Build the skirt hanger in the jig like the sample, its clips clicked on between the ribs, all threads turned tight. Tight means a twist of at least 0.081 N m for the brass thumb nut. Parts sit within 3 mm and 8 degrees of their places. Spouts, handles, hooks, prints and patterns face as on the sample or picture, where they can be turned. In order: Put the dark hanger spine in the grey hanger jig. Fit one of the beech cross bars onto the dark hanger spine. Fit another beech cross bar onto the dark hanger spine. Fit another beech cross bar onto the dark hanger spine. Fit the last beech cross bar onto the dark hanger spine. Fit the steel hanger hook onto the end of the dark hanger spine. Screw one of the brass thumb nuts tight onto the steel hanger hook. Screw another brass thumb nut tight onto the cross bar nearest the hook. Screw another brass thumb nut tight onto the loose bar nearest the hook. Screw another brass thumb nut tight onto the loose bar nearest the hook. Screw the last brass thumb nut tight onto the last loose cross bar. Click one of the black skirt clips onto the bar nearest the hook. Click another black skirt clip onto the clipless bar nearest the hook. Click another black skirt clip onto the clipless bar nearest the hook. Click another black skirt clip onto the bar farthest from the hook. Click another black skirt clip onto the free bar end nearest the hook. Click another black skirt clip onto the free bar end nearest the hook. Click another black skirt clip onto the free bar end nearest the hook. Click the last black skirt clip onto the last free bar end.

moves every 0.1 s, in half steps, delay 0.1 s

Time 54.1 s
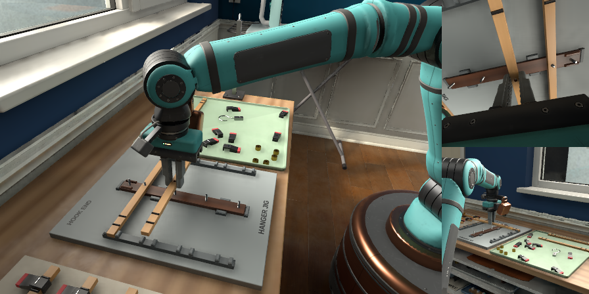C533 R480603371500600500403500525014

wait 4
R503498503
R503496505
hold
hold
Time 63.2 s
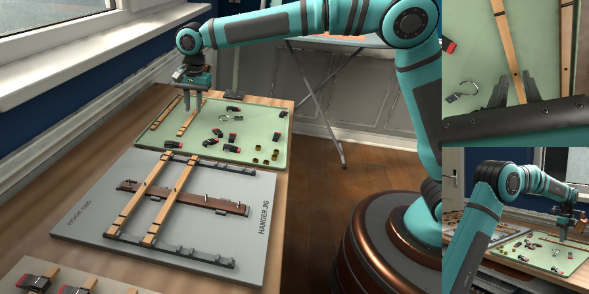C533 R483611474500600500403500525027

R501520498
R502508500
R502502500
hold
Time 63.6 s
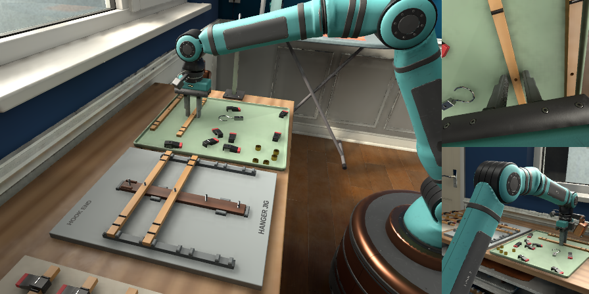C533 R483615474500600500403500525027

hold
hold
R500496500500500500473
hold
hold
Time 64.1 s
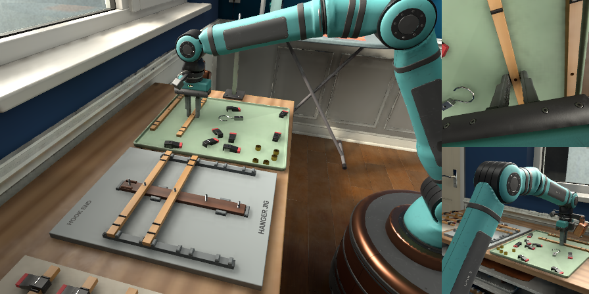C533 R482615474500600500403500525014

hold
R501490498
R501478498
R504456491
R505432480
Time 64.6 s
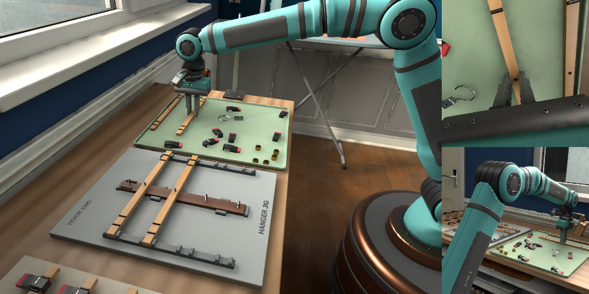C533 R482612474500600500403500525014

R507424455
R512432425
R516450399
R518468384
